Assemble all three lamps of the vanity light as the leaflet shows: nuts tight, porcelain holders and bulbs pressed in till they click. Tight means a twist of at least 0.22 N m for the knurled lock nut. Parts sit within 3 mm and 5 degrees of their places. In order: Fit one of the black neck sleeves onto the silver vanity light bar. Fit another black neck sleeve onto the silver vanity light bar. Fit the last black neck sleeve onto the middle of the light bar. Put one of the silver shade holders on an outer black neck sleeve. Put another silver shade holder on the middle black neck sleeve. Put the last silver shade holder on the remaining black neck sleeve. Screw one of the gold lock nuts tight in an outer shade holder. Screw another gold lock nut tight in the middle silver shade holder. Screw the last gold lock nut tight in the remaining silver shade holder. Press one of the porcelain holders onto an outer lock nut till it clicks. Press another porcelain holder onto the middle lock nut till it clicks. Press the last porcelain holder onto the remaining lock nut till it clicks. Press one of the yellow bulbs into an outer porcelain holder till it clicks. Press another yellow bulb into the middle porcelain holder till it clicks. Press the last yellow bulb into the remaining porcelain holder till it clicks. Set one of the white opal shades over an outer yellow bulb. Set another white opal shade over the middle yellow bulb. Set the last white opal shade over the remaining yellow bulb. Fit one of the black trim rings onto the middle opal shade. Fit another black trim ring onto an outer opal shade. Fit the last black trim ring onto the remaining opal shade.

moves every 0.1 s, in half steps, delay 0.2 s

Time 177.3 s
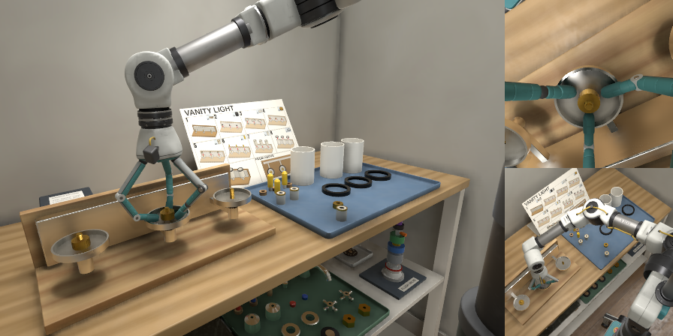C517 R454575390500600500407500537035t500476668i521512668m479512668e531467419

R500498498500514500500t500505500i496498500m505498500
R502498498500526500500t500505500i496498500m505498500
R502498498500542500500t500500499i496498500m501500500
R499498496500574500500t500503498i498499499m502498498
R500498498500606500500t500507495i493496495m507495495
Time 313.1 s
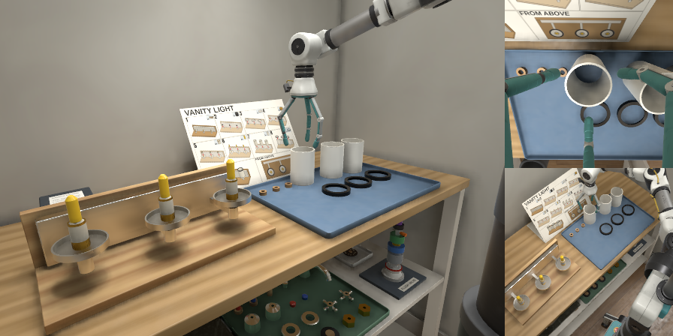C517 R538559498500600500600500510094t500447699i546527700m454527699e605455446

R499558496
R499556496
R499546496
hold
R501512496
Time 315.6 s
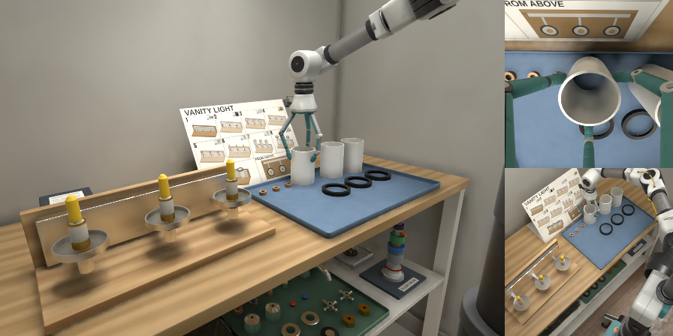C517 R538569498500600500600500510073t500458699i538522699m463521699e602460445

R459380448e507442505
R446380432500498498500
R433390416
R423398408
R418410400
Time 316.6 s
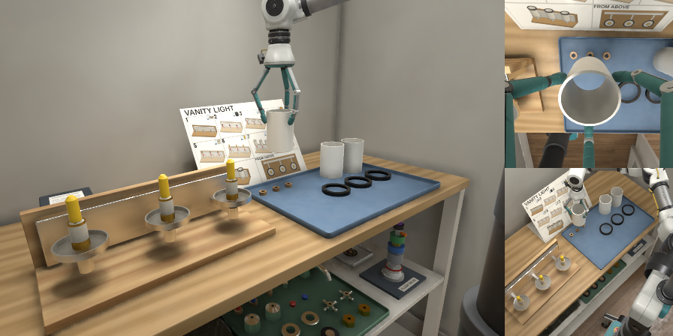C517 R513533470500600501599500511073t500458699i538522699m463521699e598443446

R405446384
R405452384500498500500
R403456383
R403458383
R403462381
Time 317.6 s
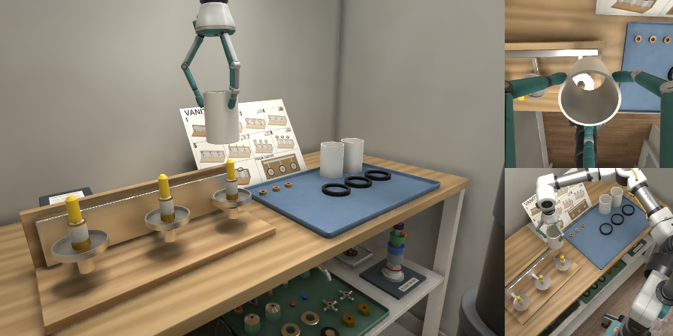C517 R476518427500600500599500512073t500458699i538522699m463521699e563433439

R400482379
R400484379500498502500
R400490379
R400494379t500512499m519490497
R400500379
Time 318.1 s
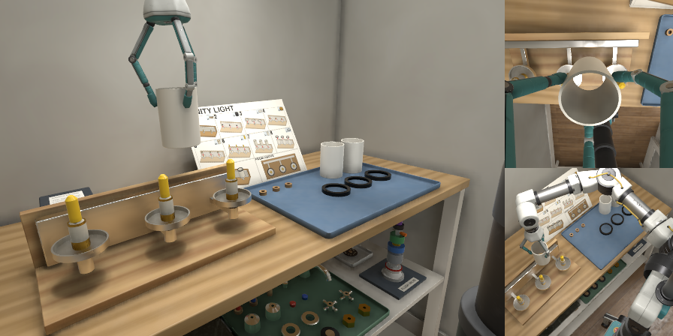C517 R456515405500600500599500514073t500459698i539521699m462521699e541433428

R400506379i480492496m520492496e394514404
R400514379500498502500e397518396
R403524381
R405538384
R413554393500498502500i479493496m521492496
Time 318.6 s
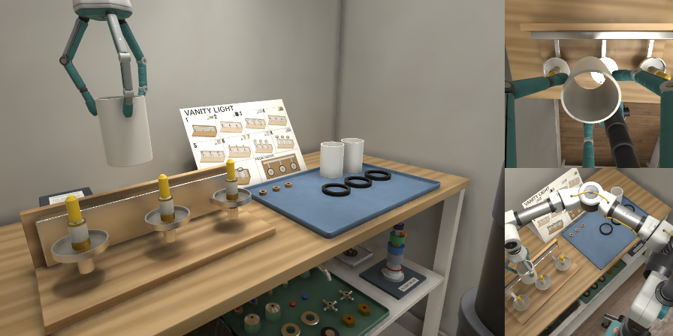C517 R437517382501600500599499514073t500460699i539521699m462521699e521435409

R431576414
R451592439
R474604464
R489604484i478494496m521493496
R497588492
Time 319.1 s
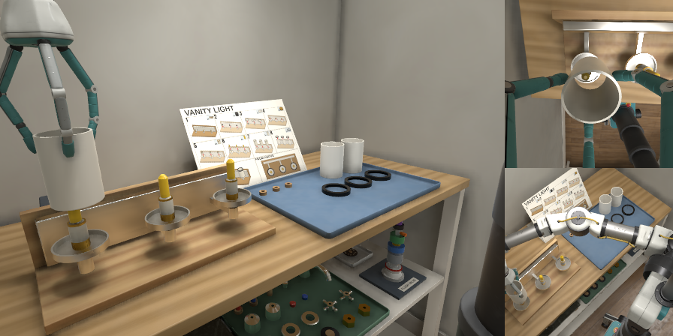C517 R424531367501600500599499515073t500460699i539521699m462522699e509446391

R502568498
R502540498
hold
R502506498
hold
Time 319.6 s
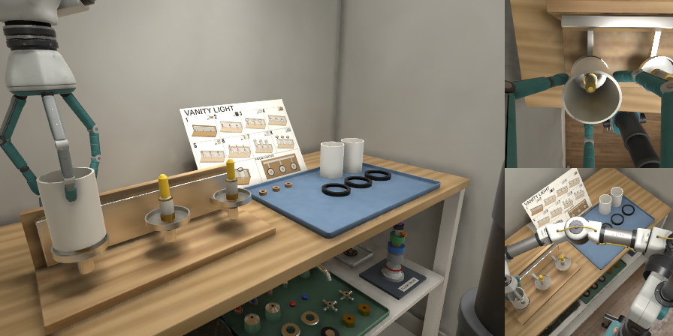C517 R423544366500600500599500515073t500461699i539523699m462522699e508454389

hold
Rt500508499i478494496m522493496
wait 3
R504496497
hold
Rt500507499m523494496
hold
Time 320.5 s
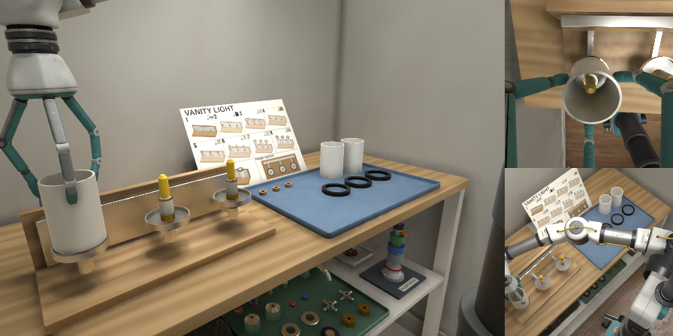C517 R423545366500600500599500515073t500461699i539523699m461522699e508454389

hold
R500494498t500506499
Ri477494496
R499500496
R501510496
R501512496m523494496
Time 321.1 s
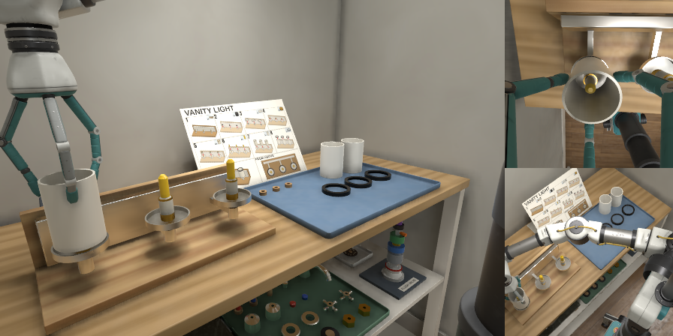C517 R423544366500600500599500515073t500461699i539523699m462523699e508454389

Rt500505499i477495496
hold
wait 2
R502502498
R502508498
hold
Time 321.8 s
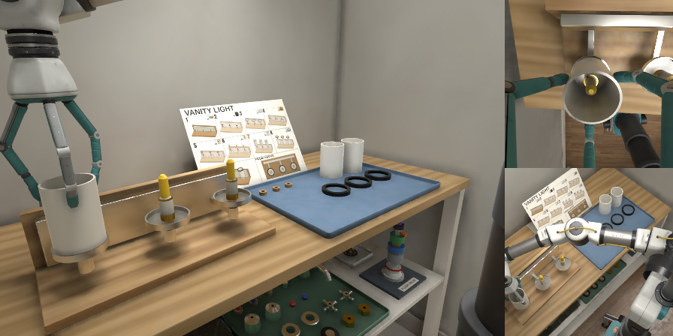C517 R423546366500600500599500515073t500461699i539524699m462523699e508455389

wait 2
Rt500504500i483496498m517496498
Rt500501500i494499500m506499500
Rt500499500i501500500m499500500
Rt500499500i501501500m499501500
Rt500498500i501501500m499501500
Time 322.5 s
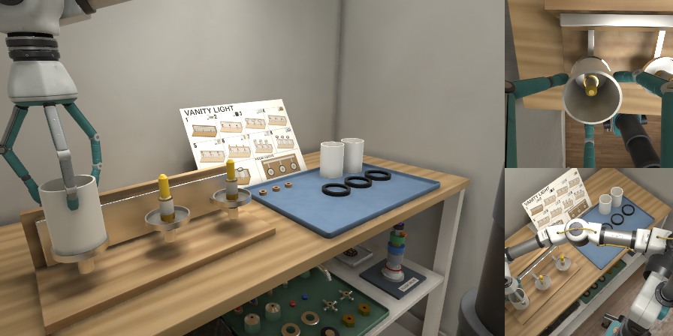C517 R423547366500600500599500515075t500460699i540524700m461523699e508456389

R502494498t500498500i501502500m498502500
R502478498t500492500i505503500m495503500
R502458500t500488500i508504500m492504500
R509438505i506502500m495502500
R519428515500500498500i502500500
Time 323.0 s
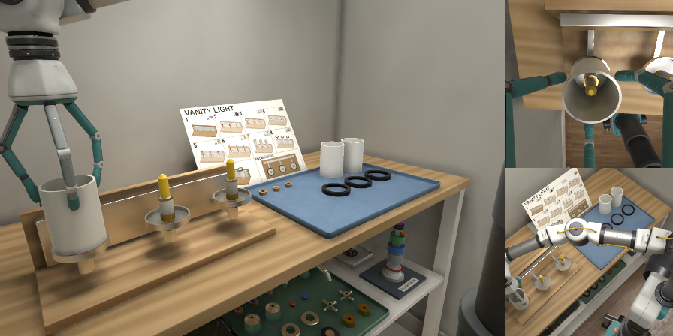C517 R423545366500600500599500515089t500452699i545527700m455526699e508454389

R541430540500502498500
R566440566t500499501
R588454589500504500500
R600466601500504500500
R607476606
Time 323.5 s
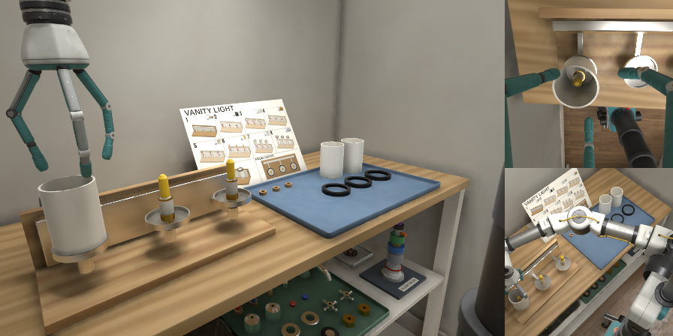C517 R431534374500600501599500514096t500446700i547527700m453527699e515445402

R609484605500504498500e599470607
R607490606
R607494606
R607498606500502498500
R607500606500502498500
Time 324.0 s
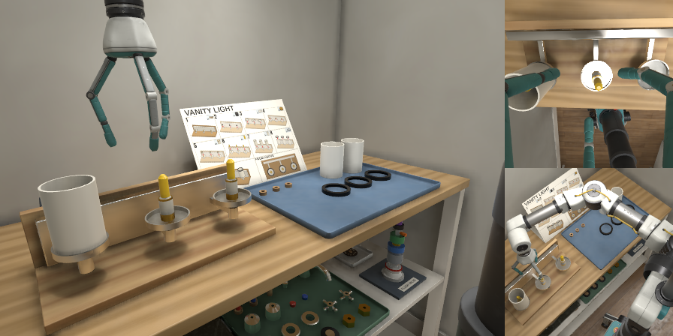C517 R451530395499600500599501512096t500446700i547527700m453527699e534439423

R607504606
R607504606500502498500
R607506606500502498500
R607508606
R607510606500504498500e615500541
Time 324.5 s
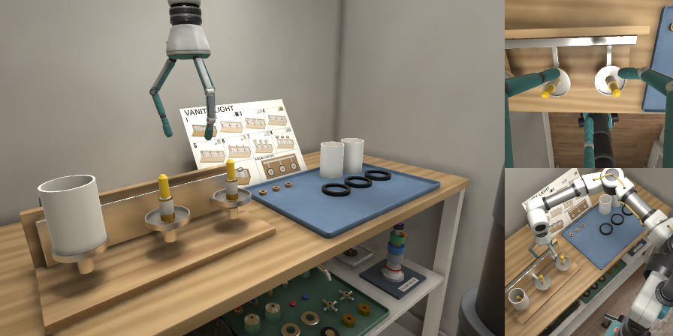C517 R472531416500600500599500511096t500446700i547527700m453527699e556439437

R605510606e614506535
R605510606e615502529
R605512606
R607514606502502500500
R607514606
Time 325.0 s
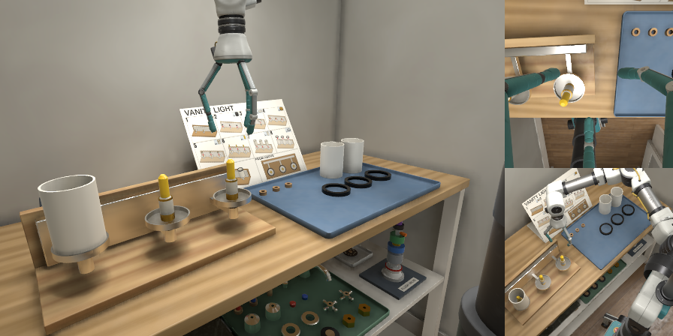C517 R492534437500600500600500509096t500446700i547527700m453527699e578439444

R607516606
R607518606500502498500
R605518606500504498500
R605518606
R605518606e578514495
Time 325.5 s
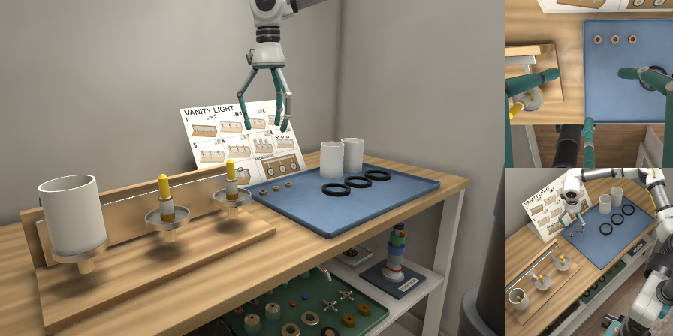C517 R513537458500600500600500508096t500446700i547527700m453527699e598443446

R607520606502502500500e570514494
R607522606e562516494
R605524604502502500500
R605526604
R605526604502504500500
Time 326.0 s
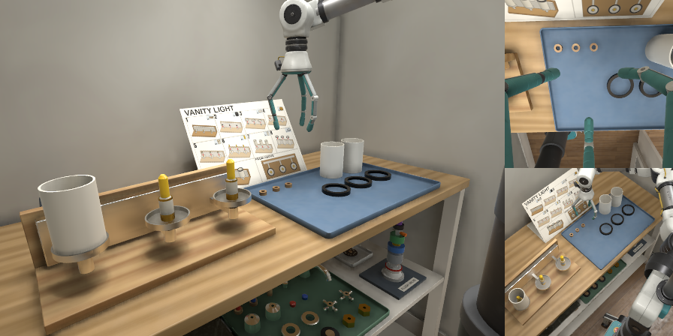C517 R533542479500600500600500506096t500446700i547527700m453527699e612445445

R605528604
R603528604
R602532600500504500500
R598534597
R587538585502504500500
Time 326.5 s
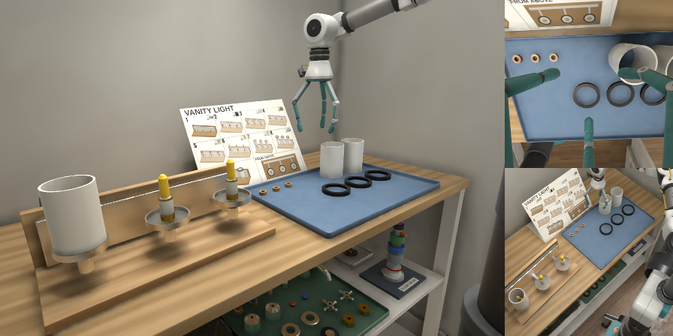C517 R553548500500600500600500504096t500446700i547527700m453527699e618450444

R571538569
R546538545
R526536524502502500500
R514526508
hold
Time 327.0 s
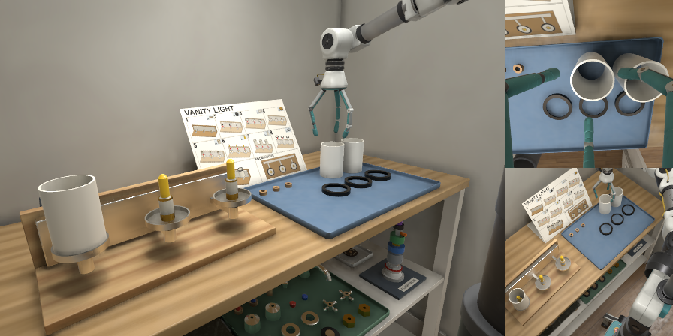C517 R566556513500600500600500503096t500446700i547527700m453527699e616455444

hold
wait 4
R499496494
hold
hold
R499496494
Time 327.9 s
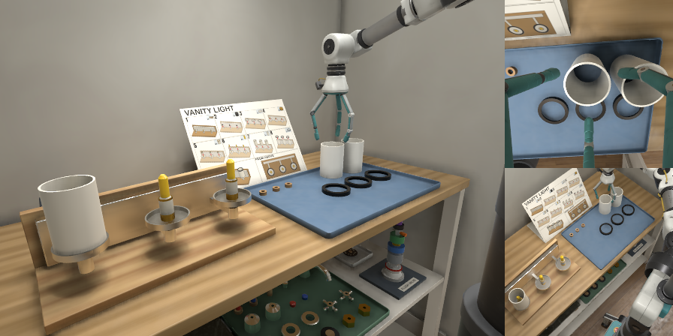C517 R566558514500600500600500502096t500446700i547527700m453527699e616456444

hold
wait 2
R499510496
R499528494
R499548494
R499560494
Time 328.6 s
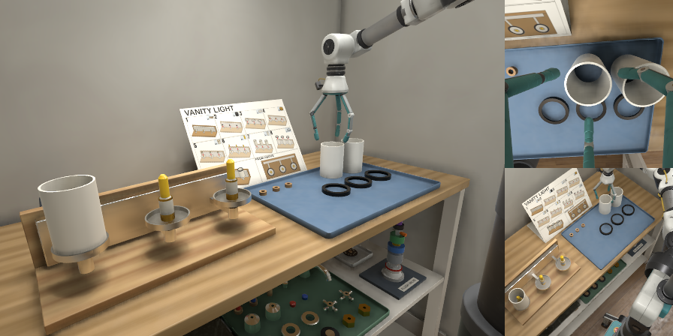C517 R566559514500600500600500502096t500446700i547527700m453527699e615456444

R499558496
R501548496
R501528496
hold
R501502496
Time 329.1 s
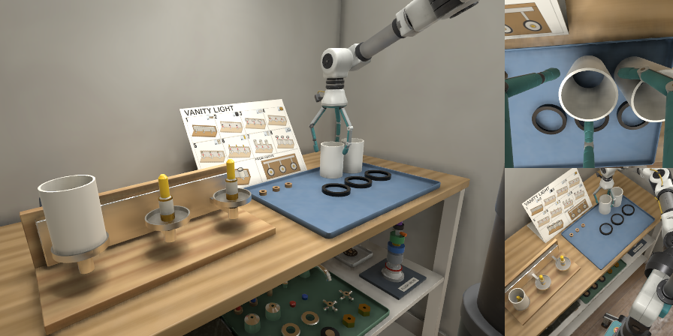C517 R566570514501600500600500502096t500446700i547527700m453527699e612462444

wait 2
R499496496
Rt500502500i498499500m502499500
Rt500504500i496497500m504497500
Rt500505500
Rt500505500i496497500m504497500
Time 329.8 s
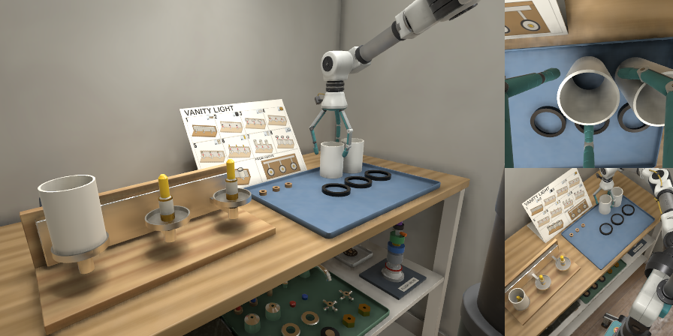C517 R566571514500600500600500502092t500448700i545526700m455526699e612462444

Rt500505500i496498500m505498500
Rt500505500i495498500m505498500
Rt500505500i495498500m505498500
Rt500505500i496498500m504497500
Rt500500499i496497500m500499500
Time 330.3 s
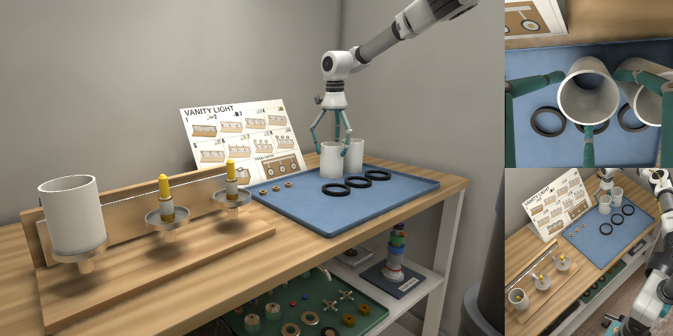C517 R566571514500600500600500502076t500456700i539523700m461523700e612462444

Rt500504499i495497499m505497499
Rt500509498i488493498m512493498
Rt500516498i483490497m519490497
R499492494i482490497m519490497
R499476494
R496452490m518489497
R484418478500498502500
R471392462
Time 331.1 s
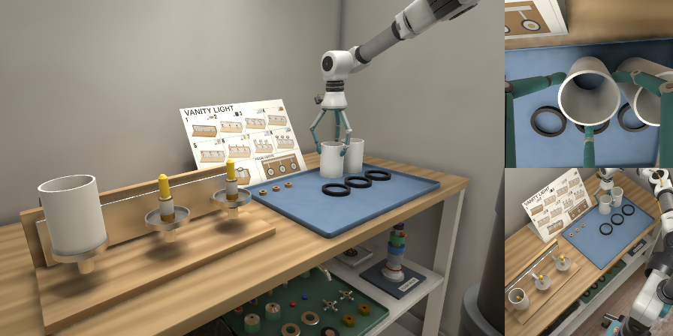C517 R566570514500600500600500502073t500458699i537522699m463522699e613461444

R454380443500496500500
R439380427500496500500
R427388415500496498500
R419398406500496498500e506458501
R414408399500496498500e494462501
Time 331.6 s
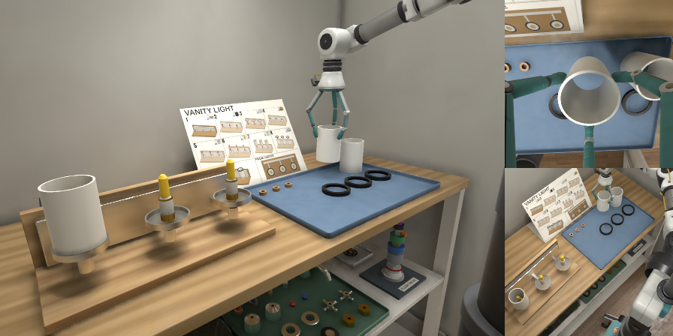C517 R559550506500600501600500504073t500458699i537522699m463522699e620451443

R411418395498496500500
R407424392498496500500
R406432390498496500500
R404438389
R402442387500496500500
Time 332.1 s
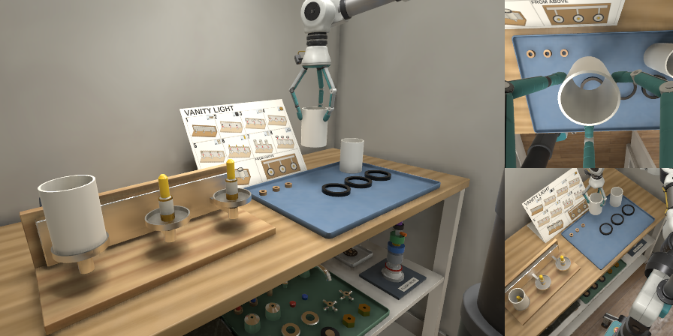C517 R542534487500600501600500506073t500458699i537522699m463522699e618445444

R401446385500496500500e441478510
R399450385500496500500e435476509
R399454383498496500500e430476508
R399458381498496500500e422478505
R399462381498496500500e413478503
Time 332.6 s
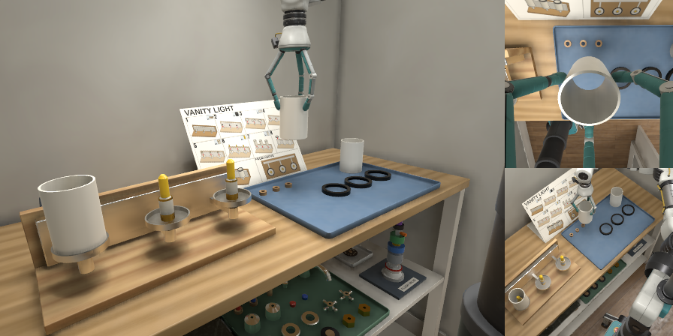C517 R523524466500600501600500509073t500458699i537522699m463522699e607440445

R397466382498496500500
R397468382
R397472382500496500500
R396476380500496500500
R396480380500496500500
